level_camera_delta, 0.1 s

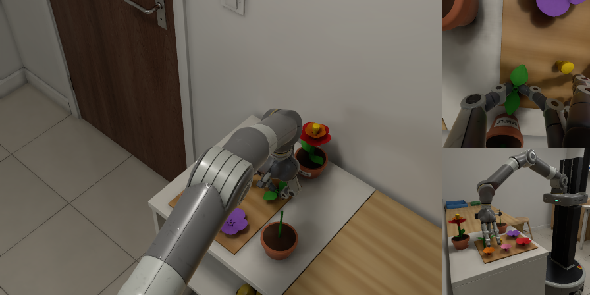R 146 1304 1003, 3 100 7, -80 -2 61, 11, tips 0 -19 176, 30 113 167, 0 14 177, -30 113 167. Base. Camera 1337, -1 75 67, 100 1 0

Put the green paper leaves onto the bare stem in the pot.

R500484500500500500489t500503499i500495503m500496499r500495503 B500500500
